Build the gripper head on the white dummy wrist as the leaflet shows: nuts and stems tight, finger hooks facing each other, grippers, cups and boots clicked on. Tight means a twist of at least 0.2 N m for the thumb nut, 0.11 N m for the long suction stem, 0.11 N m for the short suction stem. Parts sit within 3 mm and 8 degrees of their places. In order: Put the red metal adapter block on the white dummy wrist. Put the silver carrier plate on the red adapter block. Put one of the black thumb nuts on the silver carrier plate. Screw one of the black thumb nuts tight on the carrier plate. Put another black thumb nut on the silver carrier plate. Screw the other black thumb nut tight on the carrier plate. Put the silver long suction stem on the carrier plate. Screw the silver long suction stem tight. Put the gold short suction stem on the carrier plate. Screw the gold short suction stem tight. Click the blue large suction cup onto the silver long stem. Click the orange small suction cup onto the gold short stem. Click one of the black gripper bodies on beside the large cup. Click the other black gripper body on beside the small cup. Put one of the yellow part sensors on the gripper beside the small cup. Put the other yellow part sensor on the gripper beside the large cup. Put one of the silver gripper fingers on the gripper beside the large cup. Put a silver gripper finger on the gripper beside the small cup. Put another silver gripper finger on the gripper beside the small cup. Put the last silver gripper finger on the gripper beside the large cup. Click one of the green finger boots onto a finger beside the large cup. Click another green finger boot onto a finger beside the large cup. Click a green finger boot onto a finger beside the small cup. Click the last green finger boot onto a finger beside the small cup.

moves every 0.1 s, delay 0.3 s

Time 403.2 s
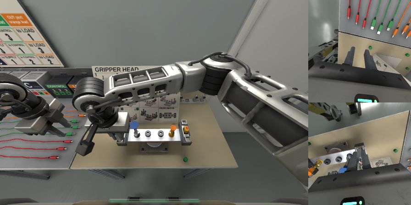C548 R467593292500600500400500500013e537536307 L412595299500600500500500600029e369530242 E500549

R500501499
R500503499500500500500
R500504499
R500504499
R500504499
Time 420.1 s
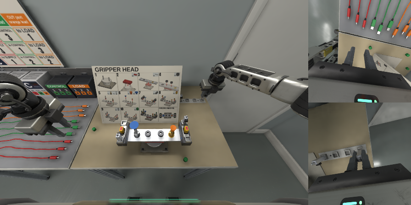C548 R578614367500598517600500503013e601545291 L412595299500600500500500600029e369530242 E500549

R485472479499470500500
R486475479499470500500
R487478480499470501500
R488480479499470501500
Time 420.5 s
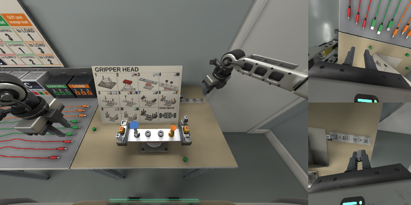C548 R572600358494598517592499540013e608539286 L412595299500600500500500600029e369530242 E500549

R489482478500470500500
R490485476500471500500
R492488474499471500500
R493490474499470500500
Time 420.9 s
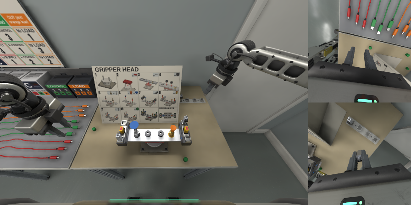C548 R567590349487598512565500576013e612536282 L412595299500600500500500600029e369530242 E500549

R494492473500470500500e506494491
R494494473500470500500
R495497472499471500500
R496499472499471500500
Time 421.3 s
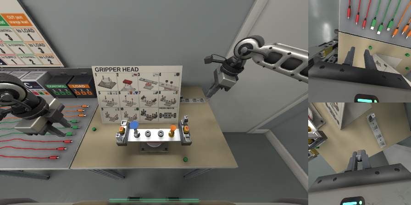C548 R563585338484599505525499597013e615534278 L412595299500600500500500600029e369530242 E500549

R496499472500470500500
R494499471500470500500
R492500472499471500500
R490501473499471500500
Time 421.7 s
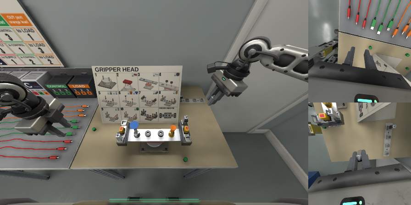C548 R561584326483599497481500598013e618533274 L412595299500600500500500600029e369530242 E500549

R487500474500470500500
R485500475500470500500
R481500476499471500500e494498510
R478500477499471500500
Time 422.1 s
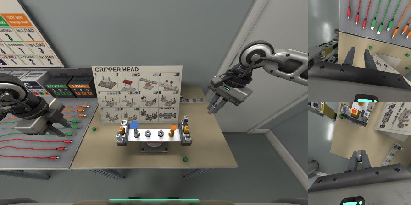C548 R557584314486599490440500580013e619533272 L412595299500600500500500600029e369530242 E500549

R475500479500470500500
R472501480500470500500
R470502480500472500500
R469504480499474500500
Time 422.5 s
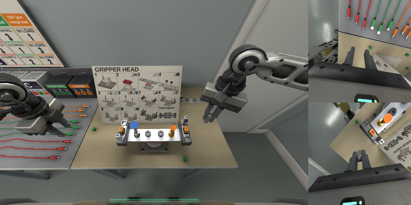C548 R549584303492599485411500546013e617533276 L412595299500600500500500600029e369530242 E500549

R474507484499481500500
R481510489500490500500
R490507494500496501500
hold
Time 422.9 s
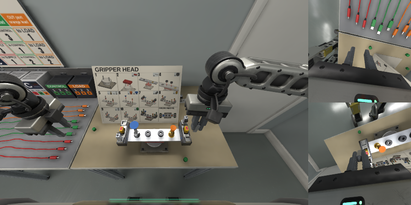C548 R535585295499598483400500506013e608535287 L412595299500600500500500600029e369530242 E500549

hold
hold
hold
hold
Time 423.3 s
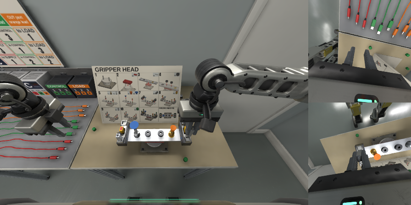C548 R532588293500598483400500500013e603537291 L412595299500600500500500600029e369530242 E500549

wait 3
R500504496
R501507493
R501508495
R500507498
R500505500
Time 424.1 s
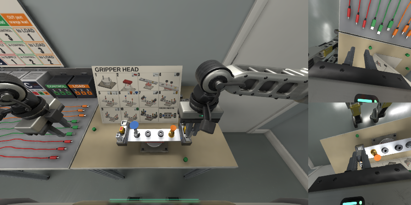C548 R532589292500598483400500500013e603537291 L412595299500600500500500600029e369530242 E500549

R500504500
R500504500
R500504500
R500504500
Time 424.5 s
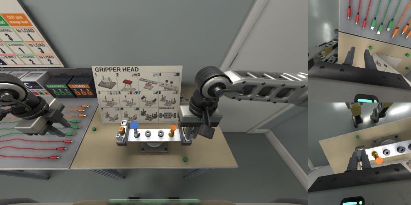C548 R532591291500598483400500500013e604539290 L412595299500600500500500600029e369530242 E500549

R500504500
hold
hold
hold
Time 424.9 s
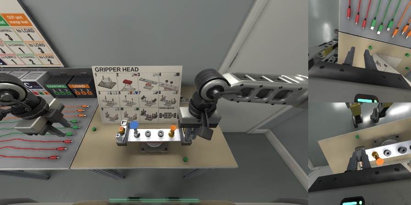C548 R532593291500599483400500500013e604540290 L412595299500600500500500600029e369530242 E500549

hold
hold
R499500499
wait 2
R500500499500500500500
hold
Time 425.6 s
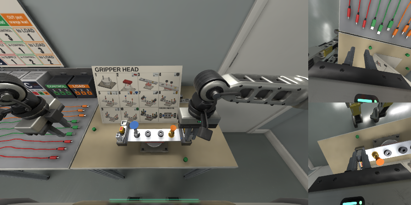C548 R532594291500599483400500501013e604540290 L412595299500600500500500600029e369530242 E500549

hold
R500501499
R500503499
R500504499
R500504499
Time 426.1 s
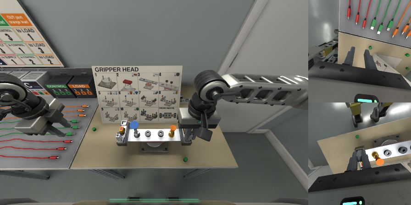C548 R532594291500599483400500500013e604540290 L412595299500600500500500600029e369530242 E500549

R500504499
R500504499
R500503499
hold
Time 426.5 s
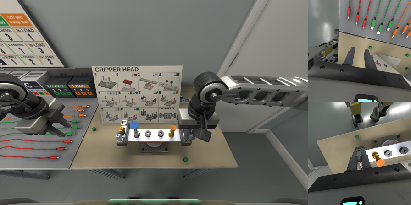C548 R532595291500599483400500500013e604541290 L412595299500600500500500600029e369530242 E500549

hold
R500501499500500500514
R500501499500500500511
hold
hold
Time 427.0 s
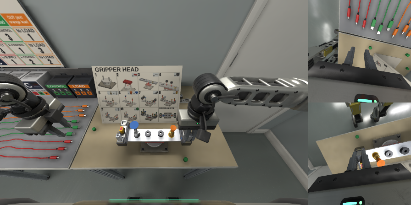C548 R532596291500599483400500500013e604541290 L412595299500600500500500600029e369530242 E500549

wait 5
R500500501
hold
hold
hold
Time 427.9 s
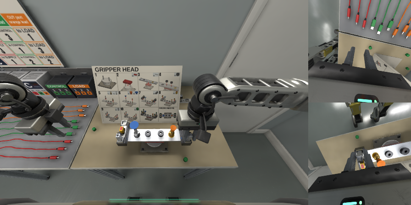C548 R532596291500599483400500500024e604541290 L412595299500600500500500600029e369530242 E500549

R500491500e499491502
R500482500
R500478500
R500476500500500500507
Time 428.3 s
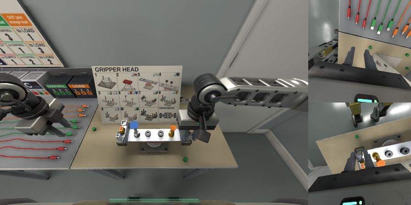C548 R532596291500599483400500500024e603541290 L412595299500600500500500600029e369530242 E500549

R500471500
R500468500
R500473499
R500480500
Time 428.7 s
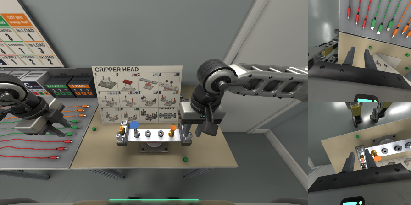C548 R532585291500599484400500501031e604536291 L412595299500600500500500600029e369530242 E500549

R500490500
hold
R500500500
hold
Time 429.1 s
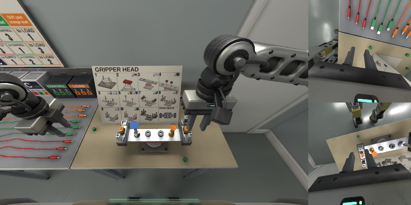C548 R532575291500599484400500501031e603530291 L412595299500600500500500600029e369530242 E500549

B500500501
B500500510
B500500527
R499498500 L499498499 B500500544
B500500556
R499499500500499500500 B500500560
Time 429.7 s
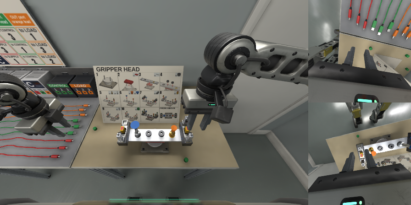C548 R532574291500599483400500500031e604530290 L412595299500600500500500600029e369530243 E500549

B500500558
B500500550
B500500535
R501500500 B500500517
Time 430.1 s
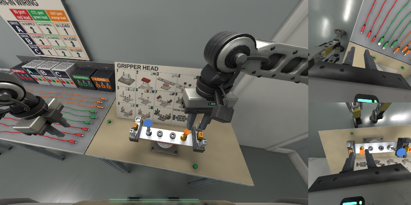C548 R532574291500599483400500500031e604530289 L412594299500600500500500600029e369530244 E500549

R502502500 L501502501
hold
hold
hold
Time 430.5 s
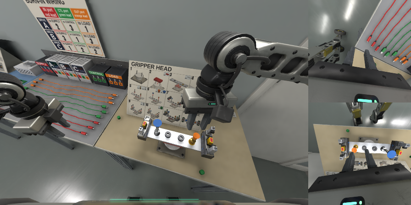C548 R532574291500599483400500500031e603530292 L412594299500600500500500600029e369530242 E500549

R510494506501509499500
R521489512502519499500
R528487516503525498500
R531487518503528497500
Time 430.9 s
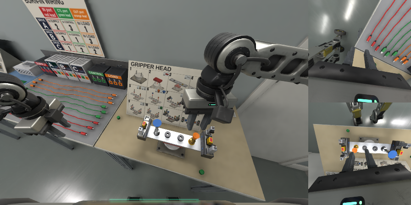C548 R533574291500599483400500501031e603530291 L412595299500600500500500600029e369530242 E500549

R532486520503530497500
R532487520502530497500
R532488521502530497500
R531489521502530498500
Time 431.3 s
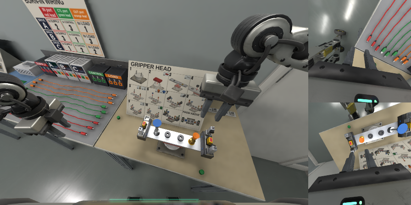C548 R545568298497599488408502539031e612528282 L412595299500600500500500600029e369530242 E500549

R530491521501530497500
R530494521501529497500
R530498520502529496500e506496489
R530501519502530496500
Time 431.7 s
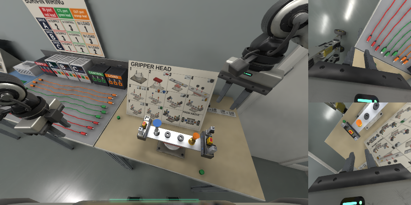C548 R559563307496600492435504576031e618526273 L412595299500600500500500600029e369530242 E500549

R530504519501530495500
R530508519500529495500
R529512519500529495500
R530514519499529496500
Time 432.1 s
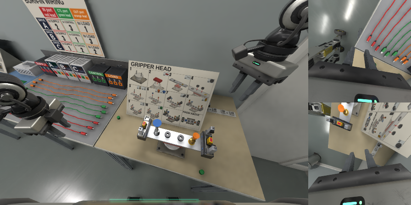C548 R572563316499600495475505597031e621525268 L412595299500600500500500600029e369530242 E500549

R529518519498529496500
R528521519498529496500
R527525518498530496500
R525527517497530496500
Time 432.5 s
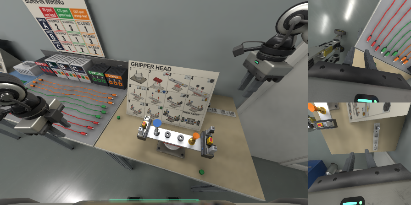C548 R585568324503600493520507598031e621527268 L412595299500600500500500600029e369530242 E500549

R521529514496529496500
R517531513496529496500
R512532511495529496500e491505514
R507532510495529496500e488507517
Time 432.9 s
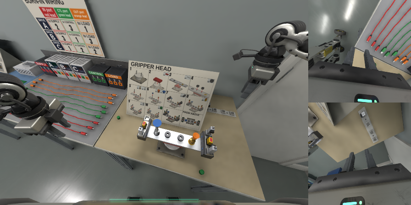C548 R597579332504599486561509579031e620529271 L412595299500600500500500600029e369530242 E500549

R499529511495529496500
R492528511495528497500
R484524513495528496500
R476519515495529496500
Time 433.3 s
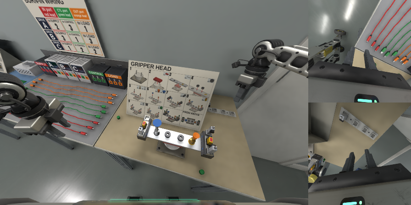C548 R601593336501597477589510544031e616533277 L412595299500600500500500600029e369530242 E500549

R468514517495528495500
R464510518496526495500
R468507516497521496500
R476504512498515497500
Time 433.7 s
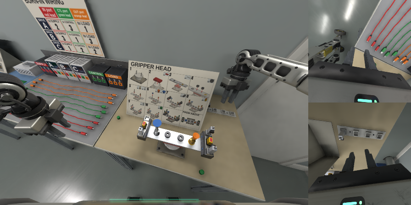C548 R593603342495595470600506501031e607538287 L412595299500600500500500600029e369530242 E500549

R487501506499508499500
R496500502
R500500500500500500500
hold
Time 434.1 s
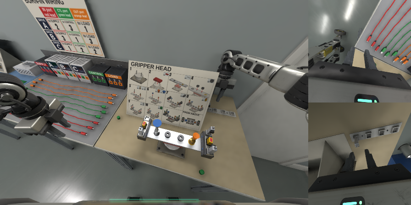C548 R581605348491594467596500473031e596541296 L412595299500600500500500600029e369530242 E500549

hold
hold
hold
hold
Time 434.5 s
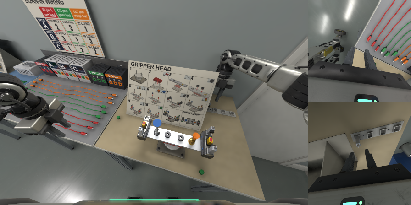C548 R580605349490594467596500473031e595541296 L412595299500600500500500600029e369530242 E500549

R500506501500495500500
R500514501500491500500
R499525500500492500500
R499531500500496500500
R500528500500498500500
R500521500
